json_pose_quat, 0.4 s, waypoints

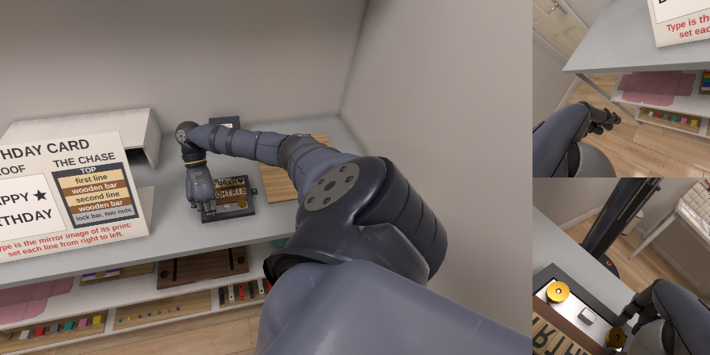R 447 -367 35, 0 1 -100, -72 70 1, 16, tips 15 25 125, 15 69 125, 7 43 74, -10 40 66, -22 39 59. L 611 228 99, 0 0 -100, -100 0 0, 96, tips 15 12 123, 21 -106 124, 4 -106 125, -13 -107 122, -28 -104 102. Base. Head -60 48. Camera 89 -68 656, 33 -58 -75, -87 -50 0
{"right": {"position": [0.447, -0.367, 0.035], "rotation": [0.000, 0.388, -0.921, -0.003], "gripper": 0.016, "thumb": [0.015, 0.025, 0.125], "index": [0.015, 0.069, 0.125], "middle": [0.007, 0.043, 0.074], "ring": [-0.010, 0.040, 0.066], "little": [-0.022, 0.039, 0.059]}, "left": {"position": [0.611, 0.228, 0.099], "rotation": [0.000, 0.707, -0.707, 0.000], "gripper": 0.096, "thumb": [0.015, 0.012, 0.123], "index": [0.021, -0.106, 0.124], "middle": [0.004, -0.106, 0.125], "ring": [-0.013, -0.107, 0.122], "little": [-0.028, -0.104, 0.102]}, "base": [0.000, 0.000, 0.000], "head": [-1.053, 0.842]}

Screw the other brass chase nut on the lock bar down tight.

{"right": {"rotation": [0.001, 0.387, -0.922, -0.002], "gripper": 0.007, "thumb": [0.015, 0.031, 0.125], "index": [0.015, 0.064, 0.125], "middle": [0.007, 0.043, 0.073], "ring": [-0.010, 0.041, 0.065], "little": [-0.021, 0.039, 0.059]}, "left": {"position": [0.611, 0.227, 0.099]}, "head": [-1.051, 0.842]}
